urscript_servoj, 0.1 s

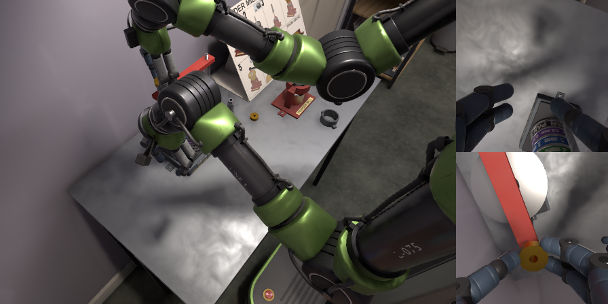R joints -40 37 84 -32 -94 -136, 587 127 333, -1 0 -100, -97 25 1, 19, tips 0 -19 144, 12 17 146, -12 18 147. L joints -3 -4 123 -10 -80 -166, 482 224 222, 0 0 -100, 97 22 0, 37, tips 0 27 145, 12 -27 146, -12 -27 147. Torso joints 800. Base. Camera 170 432 785, 34 -45 -82, -78 -62 2
servoj([-0.6960, 0.6441, 1.4667, -0.5525, -1.6485, -2.3656]) # right
rq_move(216) # right
set_thumb([0.000, -0.019, 0.144]) # right
set_index([0.012, 0.017, 0.146]) # right
set_middle([-0.012, 0.018, 0.147]) # right
servoj([-0.0441, -0.0683, 2.1416, -0.1767, -1.3957, -2.9022]) # left
rq_move(180) # left
set_thumb([0.000, 0.027, 0.145]) # left
set_index([0.012, -0.027, 0.146]) # left
set_middle([-0.012, -0.027, 0.147]) # left
set_torso([0.800])
set_base([0.000, 0.000, 0.0000])

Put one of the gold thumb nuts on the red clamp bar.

servoj([-0.6978, 0.6531, 1.4356, -0.5572, -1.6235, -2.3437]) # right
rq_move(246) # right
set_thumb([0.000, -0.003, 0.138]) # right
set_index([0.012, 0.004, 0.141]) # right
set_middle([-0.012, 0.002, 0.141]) # right
servoj([-0.0461, -0.0688, 2.1433, -0.1779, -1.3972, -2.9008]) # left
set_base([0.000, 0.000, 0.0002])
